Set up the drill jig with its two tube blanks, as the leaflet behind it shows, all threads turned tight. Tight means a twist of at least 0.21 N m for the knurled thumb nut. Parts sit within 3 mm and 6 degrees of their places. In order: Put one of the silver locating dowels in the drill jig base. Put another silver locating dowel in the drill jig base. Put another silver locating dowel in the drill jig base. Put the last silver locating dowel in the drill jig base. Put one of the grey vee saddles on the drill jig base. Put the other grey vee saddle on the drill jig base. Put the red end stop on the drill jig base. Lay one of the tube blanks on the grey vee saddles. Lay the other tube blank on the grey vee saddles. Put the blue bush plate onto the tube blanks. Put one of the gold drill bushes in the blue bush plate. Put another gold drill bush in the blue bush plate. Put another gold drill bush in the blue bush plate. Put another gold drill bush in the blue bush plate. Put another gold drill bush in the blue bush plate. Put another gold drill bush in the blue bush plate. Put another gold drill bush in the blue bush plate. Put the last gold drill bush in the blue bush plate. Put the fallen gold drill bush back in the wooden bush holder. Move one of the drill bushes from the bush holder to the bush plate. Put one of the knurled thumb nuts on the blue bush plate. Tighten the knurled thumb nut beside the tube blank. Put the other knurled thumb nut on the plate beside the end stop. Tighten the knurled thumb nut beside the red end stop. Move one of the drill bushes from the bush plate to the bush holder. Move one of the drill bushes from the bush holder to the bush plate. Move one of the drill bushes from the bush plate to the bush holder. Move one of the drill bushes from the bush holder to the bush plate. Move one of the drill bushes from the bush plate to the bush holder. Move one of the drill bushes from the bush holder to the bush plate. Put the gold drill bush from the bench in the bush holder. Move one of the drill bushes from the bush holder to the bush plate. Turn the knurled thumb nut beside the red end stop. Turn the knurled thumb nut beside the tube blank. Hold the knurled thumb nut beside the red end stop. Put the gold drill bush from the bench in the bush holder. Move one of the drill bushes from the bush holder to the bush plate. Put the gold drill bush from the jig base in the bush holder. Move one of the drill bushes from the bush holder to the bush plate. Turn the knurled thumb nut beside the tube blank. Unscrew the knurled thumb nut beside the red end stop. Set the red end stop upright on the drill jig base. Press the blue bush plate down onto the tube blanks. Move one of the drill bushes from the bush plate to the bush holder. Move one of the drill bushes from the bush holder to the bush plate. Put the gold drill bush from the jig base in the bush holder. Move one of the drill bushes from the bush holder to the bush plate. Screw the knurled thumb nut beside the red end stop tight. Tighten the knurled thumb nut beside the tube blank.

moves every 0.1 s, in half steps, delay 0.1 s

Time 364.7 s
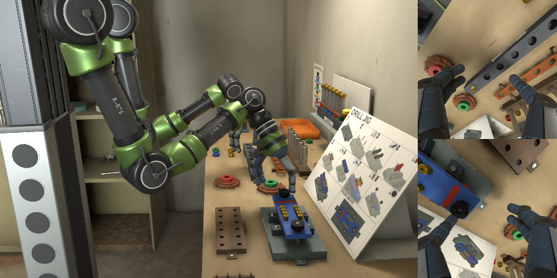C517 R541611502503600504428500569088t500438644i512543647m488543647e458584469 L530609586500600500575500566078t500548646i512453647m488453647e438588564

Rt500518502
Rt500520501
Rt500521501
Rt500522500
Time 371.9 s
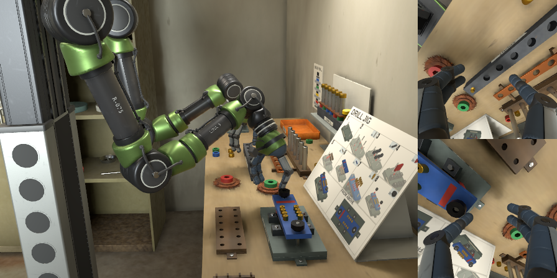C517 R541611504503600504428499569060t500465645i512543647m488543647e458584469 L530609586500600500575500566078t500548646i512453647m488453647e438588565

Rt500481499
Rt500481499
Rt500483499
hold
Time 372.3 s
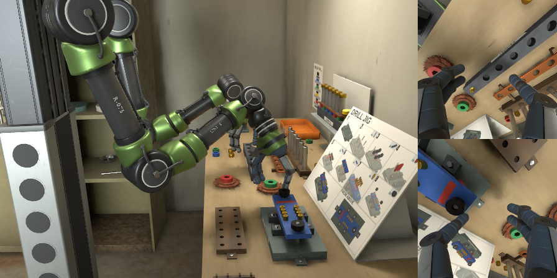C517 R541611504503600504427499569070t500456646i512543647m488543647e458583469 L530609586500600500575500566078t500548646i512453647m488453647e438588565

hold
Rt500498499
Rt500504500
Rt500509501
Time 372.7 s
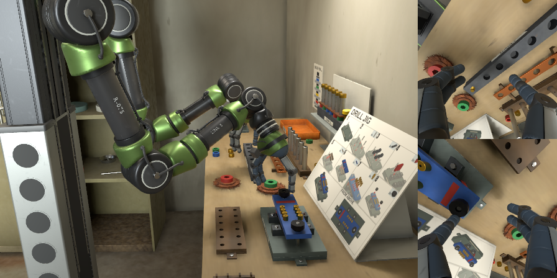C517 R542611503503600504427499569085t500441644i512543647m488543647e458584469 L530609586500600500575500566078t500548646i512453647m488453647e438588564

Rt500512501
Rt500515501
Rt500517501
Rt500518501
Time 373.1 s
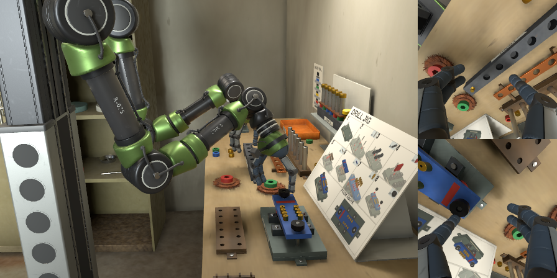C517 R542611503503600504428499569083t500442644i512543647m488543647e458584469 L530609586500600500575500566078t500548646i512453647m488453647e438588564

Rt500519500
Rt500518499
Rt500515499
hold
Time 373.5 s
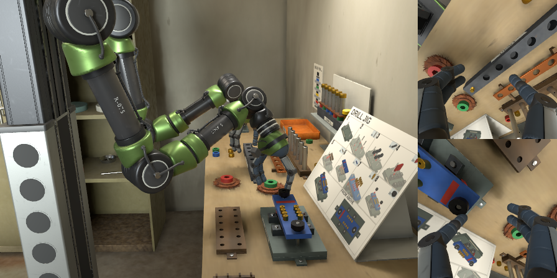C517 R542611504503600504427500568068t500458645i512543647m488543647e458584469 L530609586500600500575500566078t500548646i512453647m488453647e438588565

Rt500504500
Rt500498501
Rt500494501
Rt500490501
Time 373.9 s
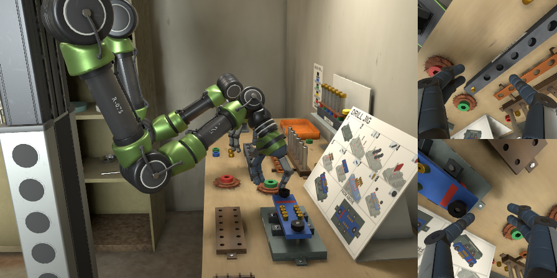C517 R541611503503600504428499569056t500469644i512543647m488543647e458584469 L530608586500600500575500566078t500548646i512453647m488453647e438588565

Rt500488501
Rt500486501
Rt500484501
Rt500482501
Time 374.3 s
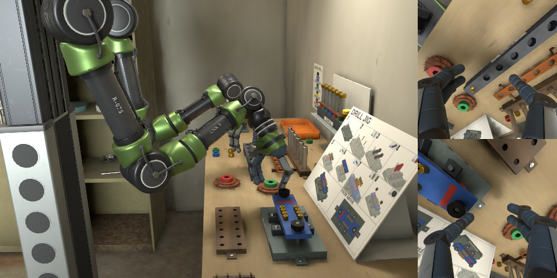C517 R541611503503600504428499570058t500467645i512543647m488543647e458584469 L530609586500600500575500566078t500548646i512453647m488453647e438588565

Rt500481501
Rt500481500
Rt500481499
Rt500482499
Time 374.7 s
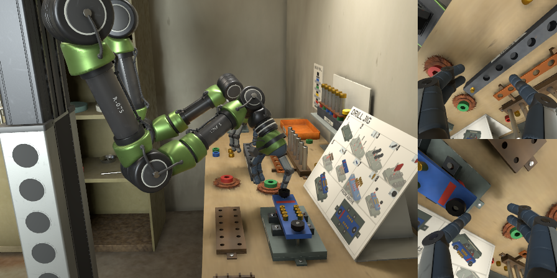C517 R541611504503600504428499569065t500460646i512543647m488543647e458583469 L530609586500600500575500566078t500548646i512453647m488453647e438588565

R497502488496504502500
R496500495495504503500t500489499
R494500505494504505500t500495499
R494500511494504505500t500501500
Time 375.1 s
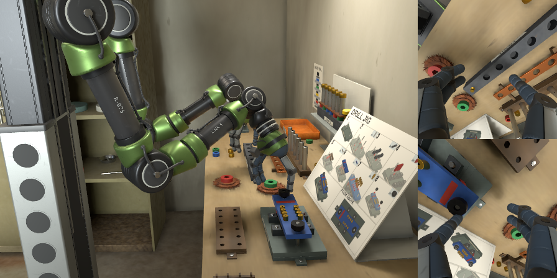C517 R542611504503600503427500569081t500445645i512543647m488543647e459583469 L530609586500600500575500566078t500548646i512453647m488453647e438588564

Rt500504500
R496498506496504502500t500508500
R496498502t500510501
R496498500498502501500t500511501
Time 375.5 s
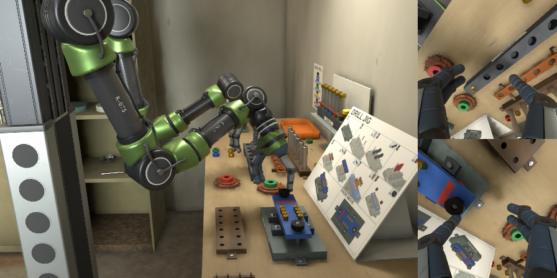C517 R541611505500600500428500569081t500445645i512543647m488543647e460582471 L530609586500600500575500566078t500548646i512453647m488453647e438588564

Rt500510500
R496500497t500508500
Rt500499500i500505500m500505500
R499502503t500495501
